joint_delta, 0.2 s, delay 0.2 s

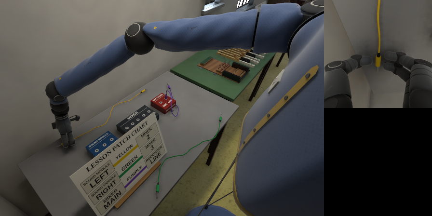R joints 79 1 -125 43 -46 18 -7, 983 36 794, 9 16 -98, -87 49 0, 27, tips 0 -25 158, 15 24 160, -15 24 160. Torso joints 881. Base. Camera 272 409 1665, 27 -67 -69, -91 -40 4

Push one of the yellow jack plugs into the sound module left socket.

R487493496480506503494499t500500500i500500500m500501500 B500500500
